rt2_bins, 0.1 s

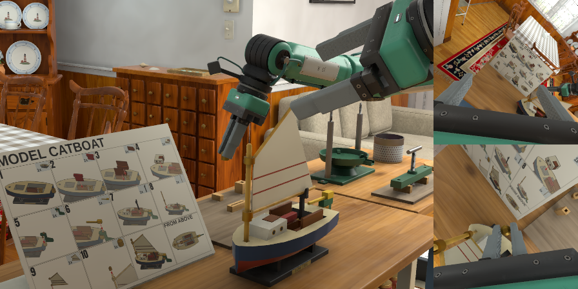R 651 -188 237, 35 20 -92, 50 -87 0, 16. L 466 318 450, 83 -36 -43, -17 -89 42, 110. Camera 450 995 527, 18 -96 -23, -98 -19 2

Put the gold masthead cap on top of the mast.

0 120 139 141 128 128 129 255 128 128 128 128 128 128 0
